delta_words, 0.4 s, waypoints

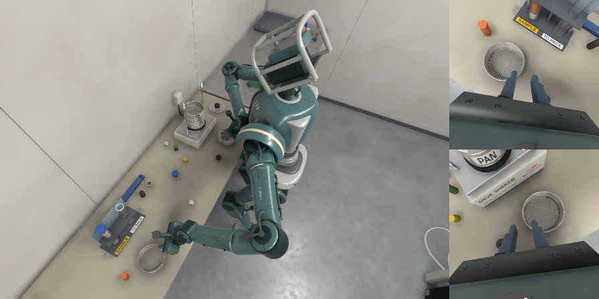R 49 994 813, -33 89 32, 70 1 71, 30. L -207 994 257, -56 82 5, 11 1 99, 30. Base. Camera 1085, 3 81 59, 100 -4 0

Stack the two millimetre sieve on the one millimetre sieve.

R left 24 down 59 away 21 L right 0 B500500500
